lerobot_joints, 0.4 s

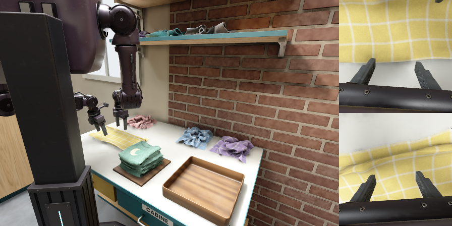R joints 1 2 -15 82 -15 -83 -102, 435 -122 74, 0 0 -100, -74 -67 0, 77. L joints -6 7 -38 92 -8 -68 -1, 362 -13 74, 17 -17 -97, -74 -68 -1, 77. Torso joints 944. Base. Camera -656 -317 530, 94 -11 -32, -11 -99 1
{"right_j1.pos": 1.4, "right_j2.pos": 1.6, "right_j3.pos": -14.7, "right_j4.pos": 82.5, "right_j5.pos": -15.4, "right_j6.pos": -83.3, "right_j7.pos": -102.4, "right_grip.pos": 70, "left_j1.pos": -6.1, "left_j2.pos": 7.0, "left_j3.pos": -38.2, "left_j4.pos": 91.5, "left_j5.pos": -8.0, "left_j6.pos": -68.5, "left_j7.pos": -0.9, "left_grip.pos": 70, "t1.pos": 944.2, "forward.pos": 0.0, "left.pos": 0.0, "turn_left.pos": 0.0}

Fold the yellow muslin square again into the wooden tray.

{"right_j1.pos": 2.1, "right_j2.pos": 2.6, "right_j3.pos": -16.3, "right_j4.pos": 80.1, "right_j5.pos": -18.3, "right_j6.pos": -80.8, "right_j7.pos": -105.2, "right_grip.pos": 70, "left_j1.pos": -5.1, "left_j2.pos": 6.6, "left_j3.pos": -46.3, "left_j4.pos": 88.5, "left_j5.pos": 2.1, "left_j6.pos": -64.3, "left_j7.pos": 4.5, "left_grip.pos": 70, "t1.pos": 944.2, "forward.pos": 0.0, "left.pos": 0.2, "turn_left.pos": 0.0}
